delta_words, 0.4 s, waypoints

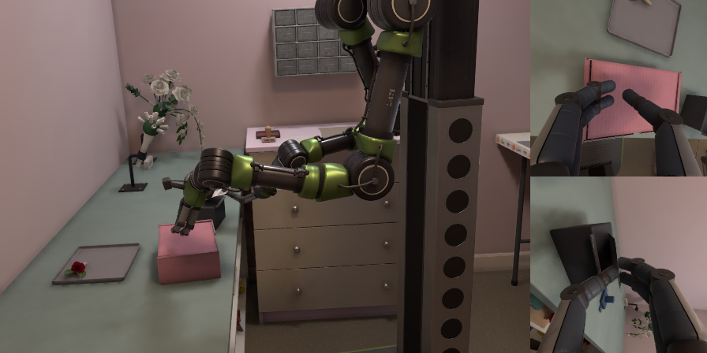R -141 502 1623, -97 18 18, -18 -98 3, 0, tips 0 -7 144, 12 6 146, -12 6 146. L -238 481 1274, -46 86 20, -14 -29 95, 9, tips 0 14 145, 12 -12 146, -12 -13 146. Base. Camera 614, -1 27 96, 100 5 0

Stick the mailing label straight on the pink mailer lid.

R left 11 up 34 near 51 tipaway 0t500510496i500492496m500491496 L left 1 open 1t500501500i500500500m500500500 B500500500
